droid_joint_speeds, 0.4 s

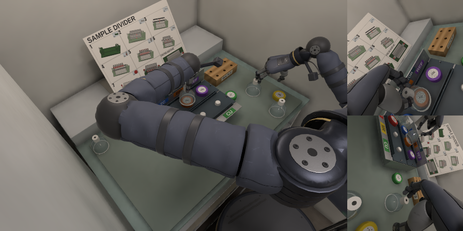R joints 4 15 0 119 36 -86 -50, 472 -207 122, 23 -14 -96, 54 84 1, 68, tips 15 6 124, 24 88 125, 6 88 125, -10 40 66, -21 39 59. L joints 91 43 -109 105 52 -49 62, 575 143 184, 0 0 -100, -96 29 0, 17, tips 15 -28 124, 24 -60 125, 6 -61 125, -11 -43 56, -22 -42 51. Torso joints 780. Base. Camera 18 456 836, 55 -24 -80, -48 -88 -6

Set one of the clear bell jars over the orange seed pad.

[0.00, 0.00, 0.00, 0.00, 0.00, 0.00, 0.00, 0.29, 0.000, 0.000, 0.000, 0.000, 0.000, 0.000, 0.000, 0.000, 0.000, 0.000, 0.000, 0.000, 0.000, 0.000, 0.000, -0.17, -0.01, 0.01, 0.04, -0.46, -0.01, 0.25, 0.98, 0.000, 0.000, 0.000, 0.000, 0.000, 0.000, 0.000, 0.000, 0.000, 0.000, 0.000, 0.000, 0.000, 0.000, 0.000, 0.000, 0.000, 0.000, 0.000]
